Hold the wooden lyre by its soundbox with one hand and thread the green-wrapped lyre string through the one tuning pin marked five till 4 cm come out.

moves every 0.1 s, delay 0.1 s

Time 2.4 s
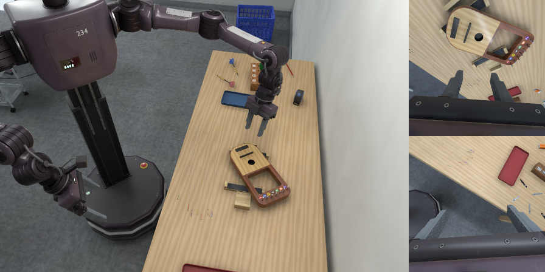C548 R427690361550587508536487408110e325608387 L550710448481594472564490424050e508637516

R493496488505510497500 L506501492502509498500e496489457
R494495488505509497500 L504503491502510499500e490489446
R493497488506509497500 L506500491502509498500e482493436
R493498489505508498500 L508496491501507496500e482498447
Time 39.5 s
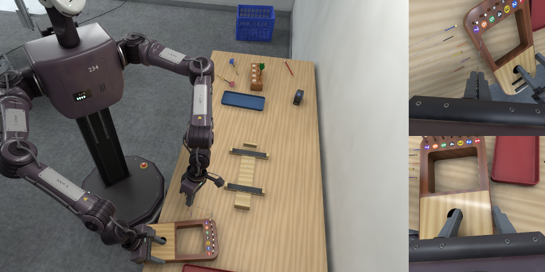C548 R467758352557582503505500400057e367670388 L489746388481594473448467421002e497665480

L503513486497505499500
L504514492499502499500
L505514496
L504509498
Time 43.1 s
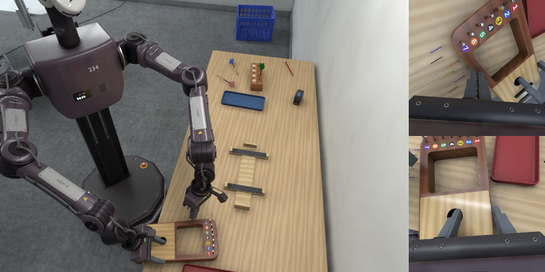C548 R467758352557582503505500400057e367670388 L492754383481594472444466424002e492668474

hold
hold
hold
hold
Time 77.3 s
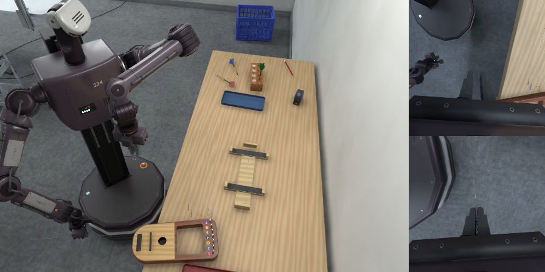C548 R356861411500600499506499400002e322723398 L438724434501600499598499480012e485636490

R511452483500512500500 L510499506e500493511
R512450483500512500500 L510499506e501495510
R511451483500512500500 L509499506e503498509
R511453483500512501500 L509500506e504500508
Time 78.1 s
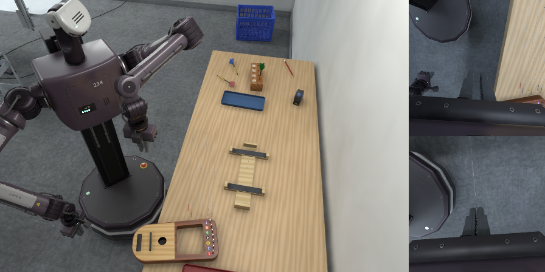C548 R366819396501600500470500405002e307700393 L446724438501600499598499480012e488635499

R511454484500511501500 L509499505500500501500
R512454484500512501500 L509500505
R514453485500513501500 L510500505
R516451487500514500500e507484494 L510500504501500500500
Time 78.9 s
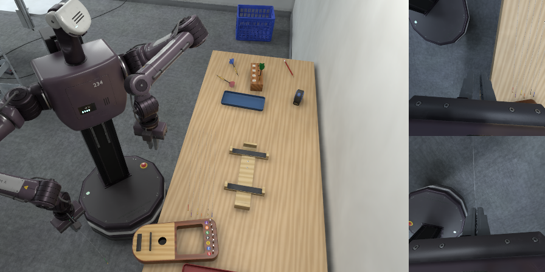C548 R379779384500600499435500424002e310686389 L455724441500600500598500480012e492637505

R528457498500517501500e528467490 L511500503e502500503
R529459500500518501500e530464492 L510500503500500500500e501499503
R530459501500519500500e532461496 L509500504
R533458502500520500500e533460499 L509500505
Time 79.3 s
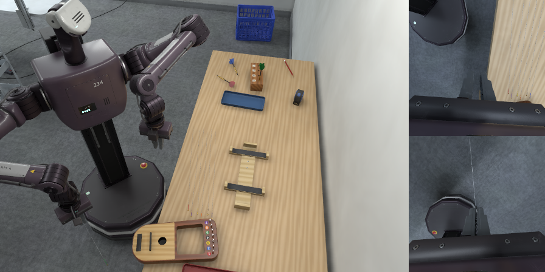C548 R391760383500600499417499444002e322670386 L459724442499600501598501480012e493637508

R533461503500519500500e535460503 L510499505501500500500
R533466504500517500500e535461507 L510500505
R535471504500516500500e536464510 L509500504
R536474505500515500500e538467513 L509499504500500501500
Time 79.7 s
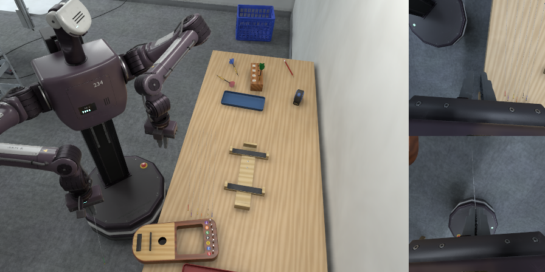C548 R406744384499600499405499469002e338653389 L464724444499600502598502480012e494638510

R536478506500513499500e536479511 L510499504
R535483507500512499500e534491507 L509500503
R535489508500510499500e535495508 L508500502
R536493508500509500500e538493512 L508500501
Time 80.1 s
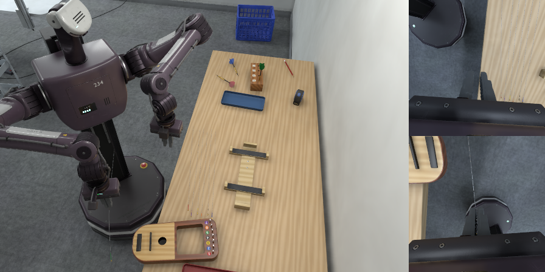C548 R422735386500600500401500489002e352646393 L468724445497600502598503480012e495639513

R538496509500508500500e540497513 L509500501501501501500
R540498510499508499500e541503513 L510501501
R539500510499507499500e540507513 L510501501
R538500510500507499500e539509514 L509500500501500500500
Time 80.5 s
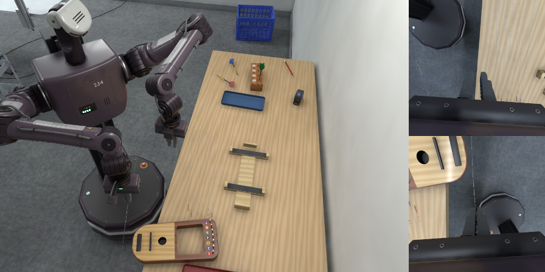C548 R440734390500600499400500502002e369646399 L473725445496600503598504479012e495640514

R538501511500507499500e540510518 L509500500501500501500
R539501510500507500500 L509501499501500501500
R539500510500507500500 L509500500
R537500510500506499500 L508500500501501500500
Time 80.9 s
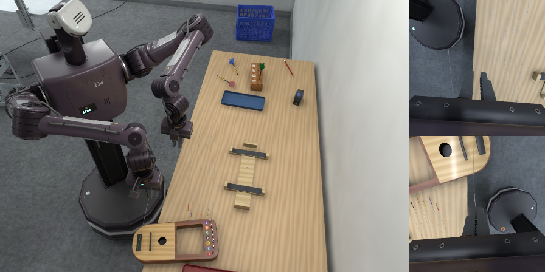C548 R458735395499600500401499512002e387650409 L477725444495600504598506479012e496640514

R528500508499505499500 L506500500
R519499505499504499500 L503500499500500500500
R508500502 L500499500
R501500501
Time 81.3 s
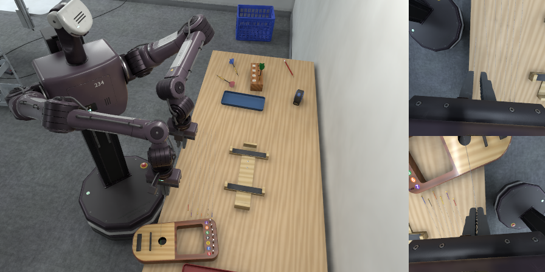C548 R470735398500600500402500519002e396655416 L480726444495600505597506478012e496641513

L499499500500500500500
L499499500
hold
hold
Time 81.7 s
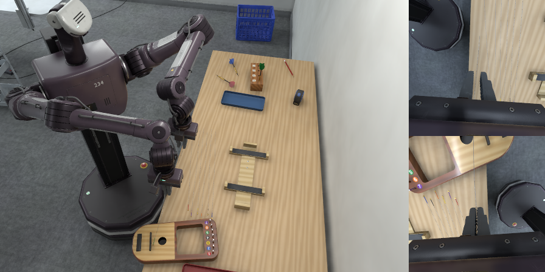C548 R470735397500600499402500519002e396655416 L480726444494600505597507478012e496641513

R497499501 L498499500
R496499501 L497499500
L497499500
hold
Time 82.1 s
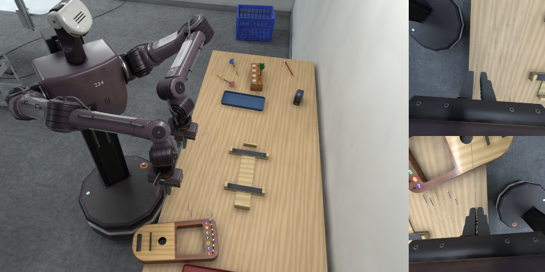C548 R469735398500600499402500519002e396654416 L480726444494600505597507478012e496641513

hold
hold
L498500500501499496500
L496502499501497491500
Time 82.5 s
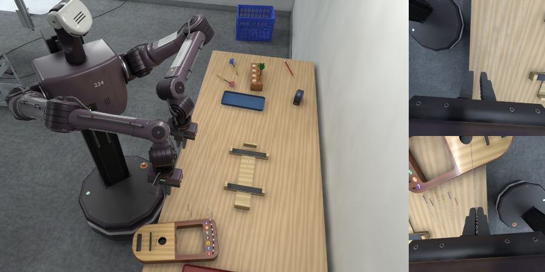C548 R470735398500600499402500519002e396654416 L480726444496600505598505479012e495640512

L494504498502496486500e488487479
L494504498503495483500e479479473
L494504498503494481500e472477468
L494504499502493481500e466478465
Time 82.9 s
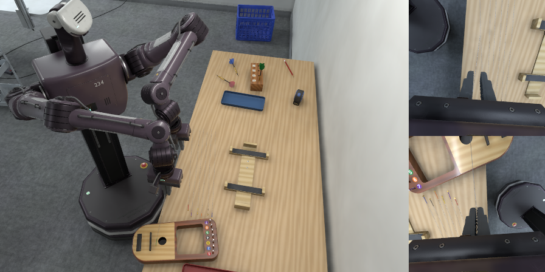C548 R469735398500600499402500519002e396654416 L478728443520597510597481486012e487632501

L494504499502494480500e462481462
L494504499503494480500e457486459
L493504498503494481500e455491459
L494503498502494483500e454495463
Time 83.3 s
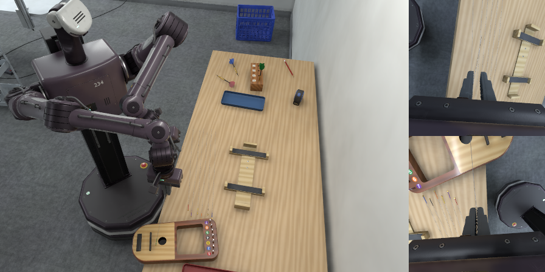C548 R469735398500600499402500519002e396654416 L476730442547587517588454494012e469625485

L495502499502495486500e461499471
L496501500502497489500e469502478
L497500501501498494500e482502488
hold
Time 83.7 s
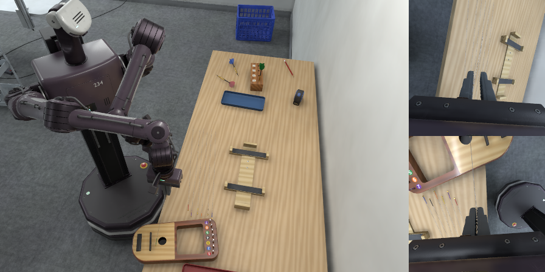C548 R469735397500600499402500519002e396654416 L474731442559578522580440497012e455625476

hold
hold
L501501501502501499500
L502503501504501499500
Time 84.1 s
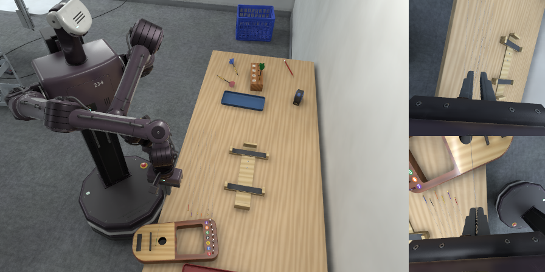C548 R469735398500600499402500519002e396654416 L475731442560577523580440496012e454625475

L503506501507500499500
L504507501509500498500
L505507501508501498500
L505507502505501499500
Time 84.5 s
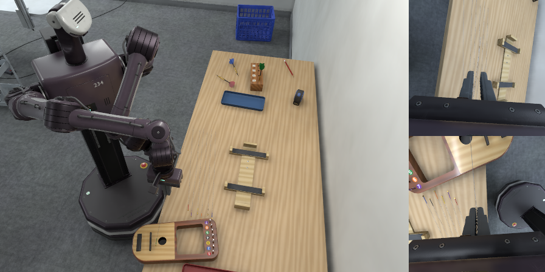C548 R469735397500600499402500519002e396654416 L477734442561573531578439489012e451629469

L504506503502500499500
L504505504501500499500
L503504503
L502503503
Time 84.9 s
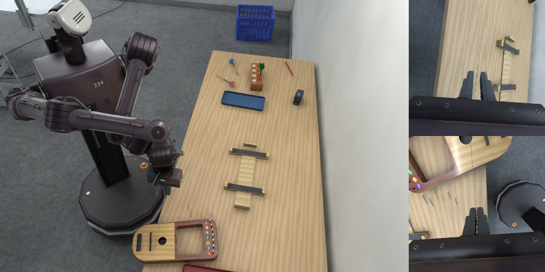C548 R469735398500600499402500519002e396654416 L479737443562571532578438487012e452631468

hold
hold
hold
L499499500500500500497
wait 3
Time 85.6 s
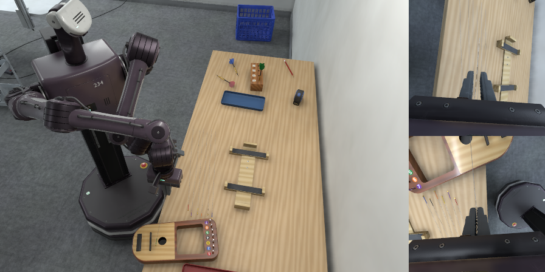C548 R469735398500600499402500519002e396654416 L479737443562571532578438487007e452631468

L499500501500500500497
hold
hold
hold
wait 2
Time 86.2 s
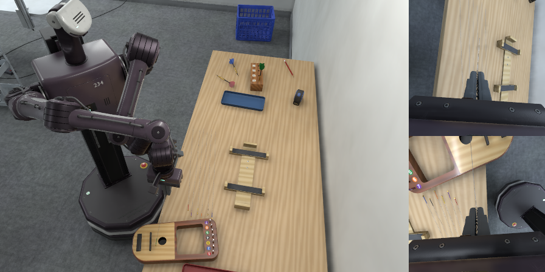C548 R469735398500600499402500519002e396654416 L479738443562571532578439487002e452631468

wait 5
R498499501500500500540
R498499501500500500540
R498500500500500500540
R498500500500500500540
R498499501500500500540
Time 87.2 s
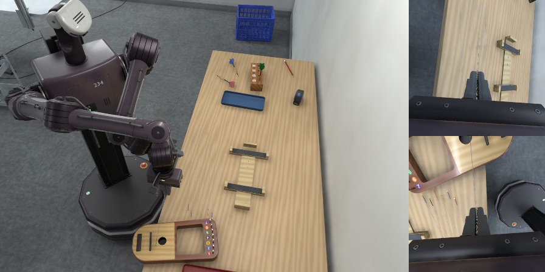C548 R469735397500600500402500519014e396654416 L479738443562571532578439487002e452631468

R498499501500500500540
R499499501500500500539
hold
R498500501
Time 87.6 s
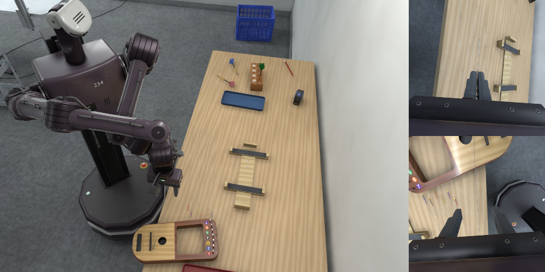C548 R469735398500600500402500519068e396654417 L479738444562571533578438487002e452631468

hold
R498498501
R498494501
R497490499500501500500e499493504
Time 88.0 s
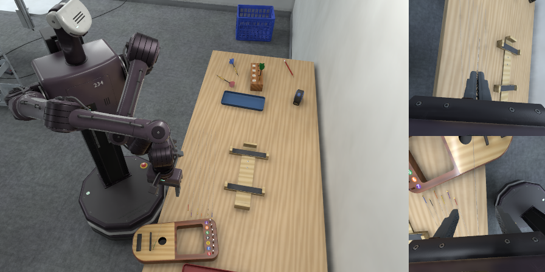C548 R469734398500600500402500519068e396654417 L479738443562571533578439487002e452631468

R494488497501504499500e496490501
R490488495502506499500
R486489492502508498500
R483491489503510498500 L500495501500501501500
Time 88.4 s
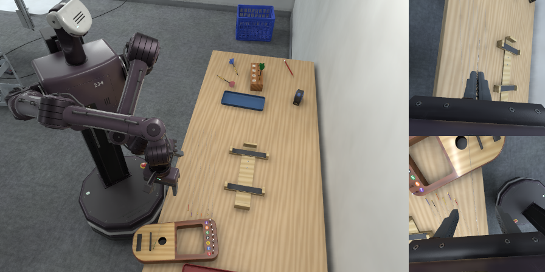C548 R466729395501600502404501527068e391649414 L480738444562571532578439487002e452632468

R480493487504512498500e480494482 L501489502500503502500
R480495487504514498500e478495482 L502481503500506503500
R480496487504514498500e478499482 L504473505500509504500
R479496487505514498500 L506468506500511506500
